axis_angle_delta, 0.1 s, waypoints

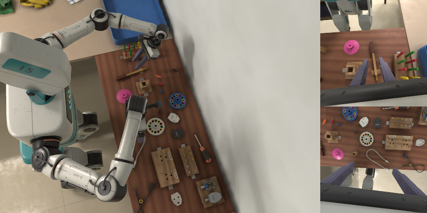R 417 -140 292, 0 0 -100, 0 -100 0, 128. L 473 271 107, -52 -12 -85, -21 98 -1, 36. Base. Camera 366 -513 1514, 12 34 -93, 98 -19 6

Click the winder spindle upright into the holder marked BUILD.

right position: 0.0 0.0 -0.1
left position: -1.3 -0.5 -3.4; rotation: -0.05 0.97 0.22 0.7
base: 0.0 0.0 0.0
